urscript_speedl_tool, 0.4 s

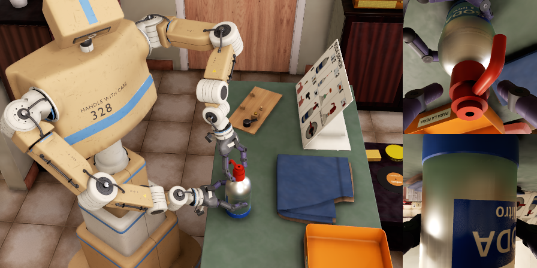R 82 1245 1013, 88 34 33, -35 0 94, 79, tips 0 -50 146, 0 46 146. L 82 1126 1013, 29 94 -20, 57 0 82, 55, tips 0 36 146, 0 -36 147. Base. Camera 1326, -2 69 73, 100 4 0

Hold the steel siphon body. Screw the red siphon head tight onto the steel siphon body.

speedl(in_tool([0.000, 0.000, 0.000, 0.00, 0.00, 0.00]), a=5) # right
rq_move(126) # right
set_thumb([0.000, 0.000, 0.000]) # right
set_index([0.000, 0.000, 0.000]) # right
speedl(in_tool([0.002, 0.000, 0.003, 0.00, 0.00, 0.00]), a=5) # left
rq_move(173) # left
set_thumb([0.000, -0.013, 0.001]) # left
set_index([0.000, 0.012, 0.000]) # left
set_base([0.000, 0.000, 0.000])
